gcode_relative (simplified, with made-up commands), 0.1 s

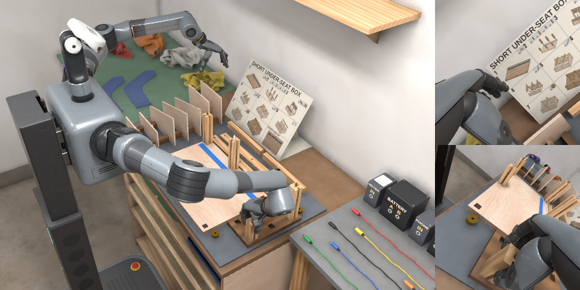R 411 -427 91, 0 0 -100, 0 100 0, 32, tips 17 22 124, 26 71 124, 6 70 124, -13 40 66. L 694 268 289, 0 1 -100, -100 10 0, 96, tips 17 13 122, 29 -106 123, 6 -107 125, -18 -107 121. Base. Camera -204 -1165 1196, 42 66 -62, 84 -54 1

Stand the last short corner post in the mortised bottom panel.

T1 G91 G1 X0.0 Y0.0 Z0.0 A0.0 B0.0 C0.0 S24.6
T1 M100 (thumb) 0.0 1.5 0.0
T1 M100 (index) -0.1 -1.1 0.1
T1 M100 (middle) 0.0 -1.4 0.0
